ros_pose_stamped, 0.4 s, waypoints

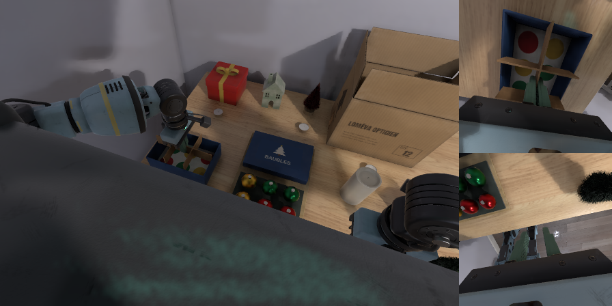R 275 -186 949, 0 -1 -100, 0 -100 1, 30. L 437 315 849, 1 -1 -100, -100 0 -1, 2. Base. Head 21 54. Camera 82 26 1430, 54 20 -81, 35 -94 0
right_pose: {position: {x: 0.2748, y: -0.1865, z: 0.9492}, orientation: {x: 1.000, y: 0.000, z: -0.001, w: 0.003}}
right_gripper: {position: 0.0301}
left_pose: {position: {x: 0.4371, y: 0.3154, z: 0.8494}, orientation: {x: 0.707, y: -0.707, z: 0.005, w: 0.000}}
left_gripper: {position: 0.0023}
base: {forward: 0.0000, left: 0.0000, turn_left: 0.000}
head: {pan: 0.361, tilt: 0.951}

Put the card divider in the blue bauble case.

right_pose: {position: {x: 0.2747, y: -0.1865, z: 0.9487}, orientation: {x: 1.000, y: 0.000, z: -0.001, w: 0.003}}
left_pose: {position: {x: 0.4370, y: 0.3159, z: 0.8390}, orientation: {x: 0.707, y: -0.707, z: 0.011, w: 0.006}}
left_gripper: {position: 0.0030}
base: {forward: -0.0001, left: -0.0001, turn_left: 0.000}
head: {pan: 0.361, tilt: 0.952}
